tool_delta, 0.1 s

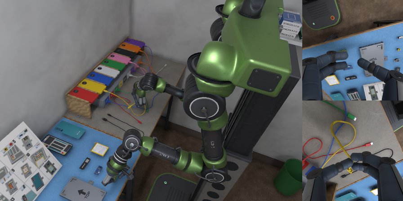R 2 955 989, -8 100 -2, 57 3 -82, 0, tips 0 -8 130, 12 5 131, -12 4 131. L -73 941 494, -7 100 2, -67 -3 -74, 18, tips 0 18 129, 12 -17 131, -12 -17 131. Base. Camera 1063, 6 68 73, 100 -9 0

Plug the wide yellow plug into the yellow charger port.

R536476499502502525500t500506496i500496497m500495497 L500500500500500500499t500500500i500501500m500500500 B500500500
